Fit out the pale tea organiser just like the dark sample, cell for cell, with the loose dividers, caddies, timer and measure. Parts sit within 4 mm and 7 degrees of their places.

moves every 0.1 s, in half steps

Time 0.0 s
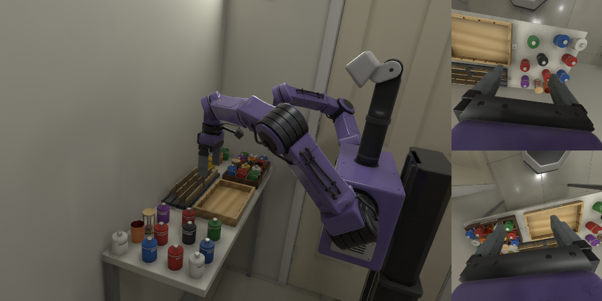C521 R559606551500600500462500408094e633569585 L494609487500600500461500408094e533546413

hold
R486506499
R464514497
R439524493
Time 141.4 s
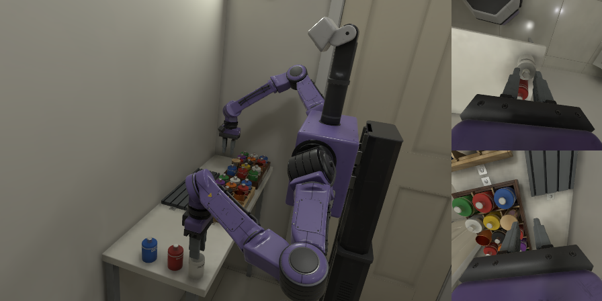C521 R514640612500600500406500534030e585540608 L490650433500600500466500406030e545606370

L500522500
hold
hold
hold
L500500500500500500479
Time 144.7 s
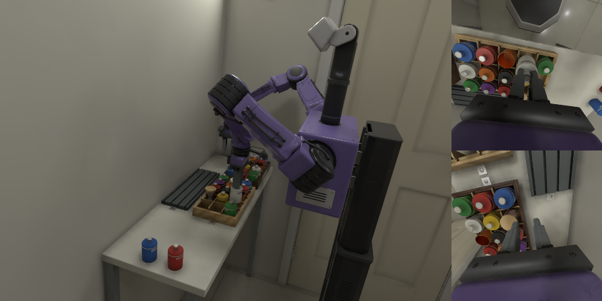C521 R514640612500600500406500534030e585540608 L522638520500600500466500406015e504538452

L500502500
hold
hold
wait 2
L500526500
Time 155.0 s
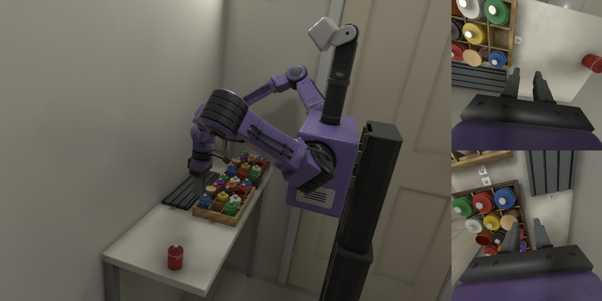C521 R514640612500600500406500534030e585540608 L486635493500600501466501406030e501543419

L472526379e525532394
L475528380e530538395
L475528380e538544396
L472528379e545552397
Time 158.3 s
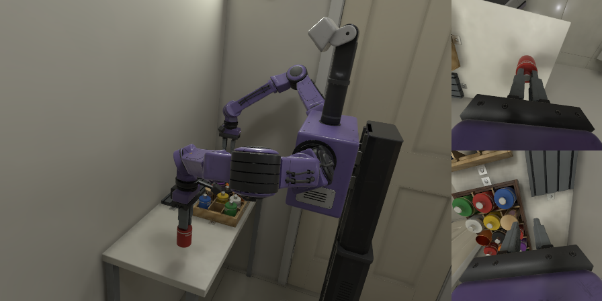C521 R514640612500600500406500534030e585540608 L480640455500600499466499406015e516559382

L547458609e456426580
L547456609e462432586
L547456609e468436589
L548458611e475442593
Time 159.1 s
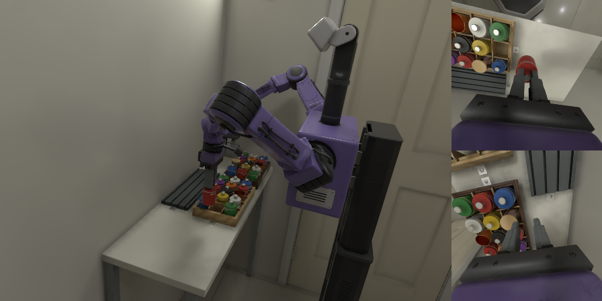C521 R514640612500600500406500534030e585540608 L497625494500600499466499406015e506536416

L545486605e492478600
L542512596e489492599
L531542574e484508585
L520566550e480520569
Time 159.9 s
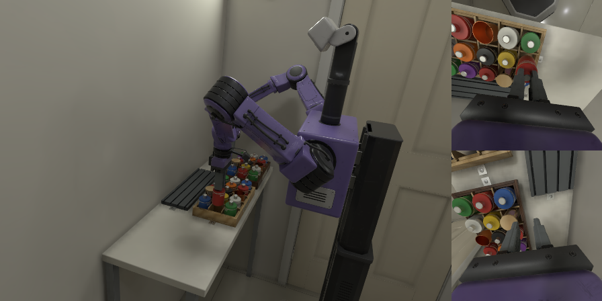C521 R514640612500600500406500534030e585540608 L505638512500600500466500406015e502538441

hold
hold
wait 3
L498526501
L498554501
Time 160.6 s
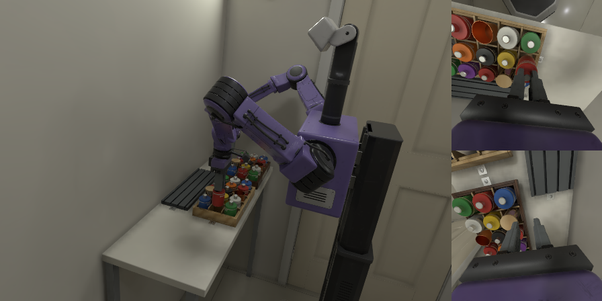C521 R514640612500600500406500534030e585540608 L505639512500600500466500406015e501538442

L500570500e483532527
L500566500e484532525
L500542500e490522515
L500520500
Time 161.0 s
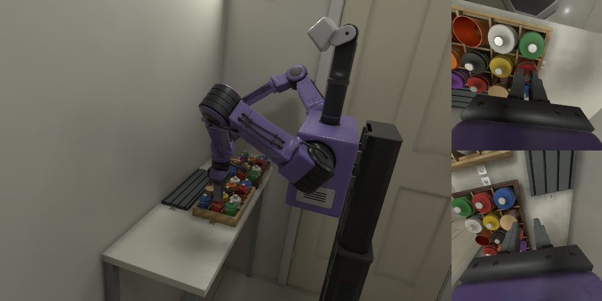C521 R514640612500600500406500534030e585540608 L504651512500600500466500406015e499544446

hold
hold
hold
L502502499500500500515
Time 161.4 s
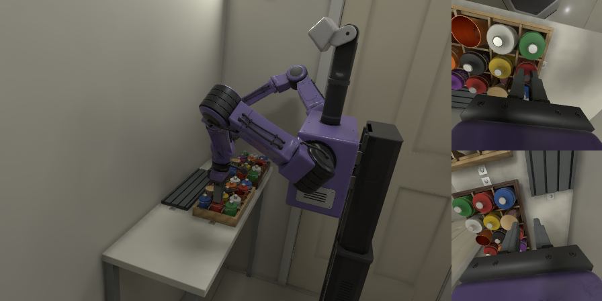C521 R514640612500600500406500534030e585540608 L504651512500600500466500406015e499544447

hold
hold
L500498500
L500494500
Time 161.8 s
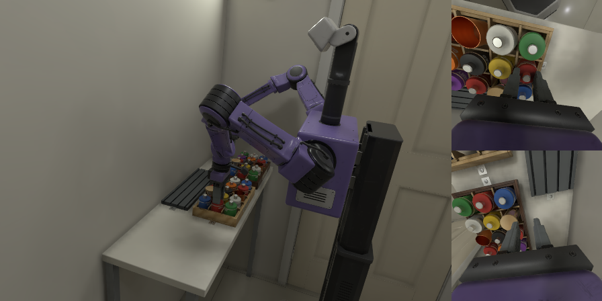C521 R514640612500600500406500534030e585540608 L505651512500600500466500406030e499544447

L497474499
L498450496
L494426480e514468450
L487416459e517466425
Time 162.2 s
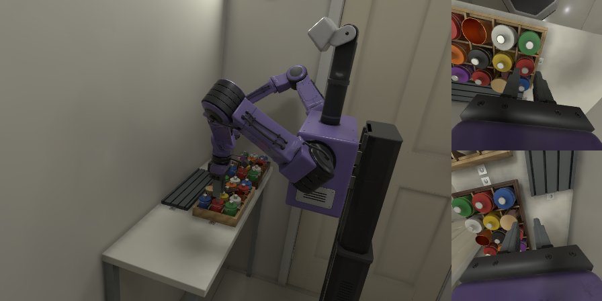C521 R514640612500600500406500534030e585540608 L504642510500600500466500406030e500540443

L477426435e516474406
L472448422e516484403
L476478429
L482502449
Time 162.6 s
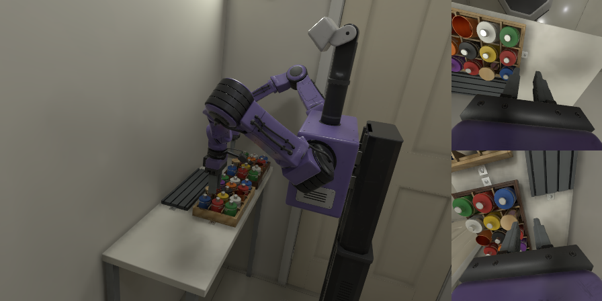C521 R514640611500600500406500534030e585540608 L499634498500600501466501406030e503537426

L490510473
hold
L501502497
hold
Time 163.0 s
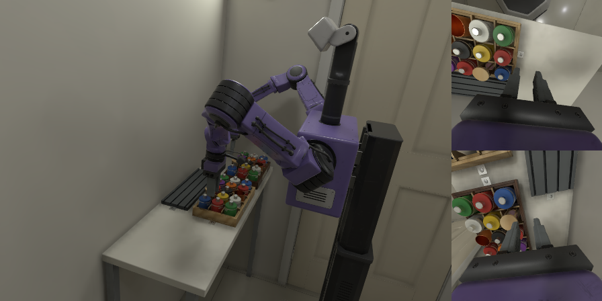C521 R514640612500600500406500534030e585540608 L499635496500600500466500406030e503537423

hold
hold
hold
hold
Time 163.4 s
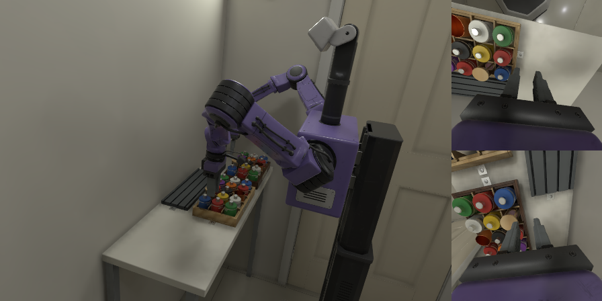C521 R514640612500600500406500534030e585540608 L499635496500600500466500406030e503537423

hold
hold
hold
hold
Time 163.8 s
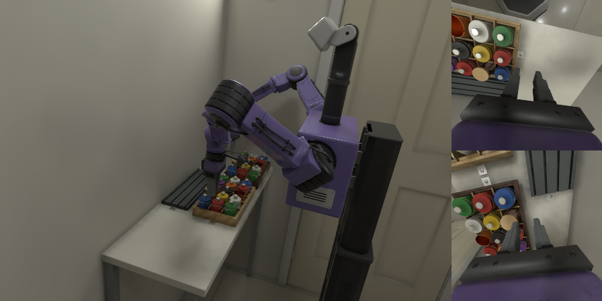C521 R514640612500600500406500534030e585540608 L499635495500600500466500406030e503537423

done
